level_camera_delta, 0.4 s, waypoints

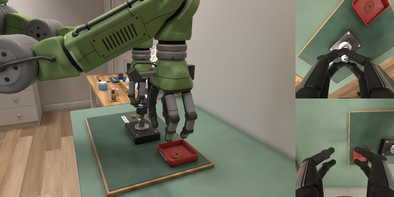R 47 205 416, 0 100 0, -38 0 93, 50, tips 18 -33 146, 18 33 146, -18 33 147, -18 -33 146. L -20 239 659, 0 100 1, -38 1 -93, 0, tips 19 3 144, 18 -5 146, -18 -5 146, -18 5 146. Base. Camera 369, 0 32 95, 100 0 0

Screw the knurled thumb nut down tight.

R500500500500500500499t500501500i500499500m500500500r500500500 L499500500499506499518t500514503i500488500m500490500r500510500 B500500500
